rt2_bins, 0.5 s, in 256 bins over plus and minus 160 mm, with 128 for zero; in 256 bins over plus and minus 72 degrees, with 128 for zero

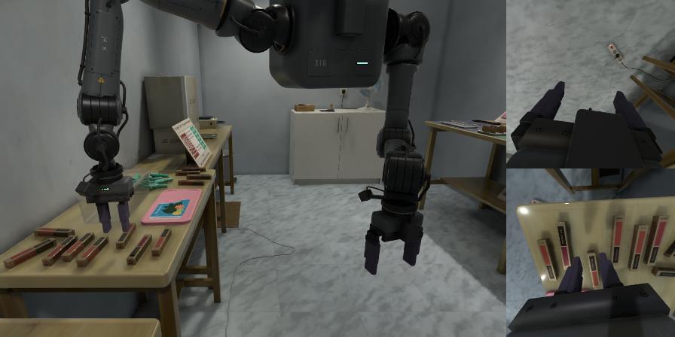R 123 -637 69, 0 0 -100, -16 -99 0, 33. L 391 -38 14, 0 0 -100, 0 -100 0, 94. Base. Camera 836 -485 408, -92 27 -29, 28 96 -1

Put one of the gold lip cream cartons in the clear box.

0 91 134 128 128 128 126 165 128 128 128 128 128 128 0 128 128 128
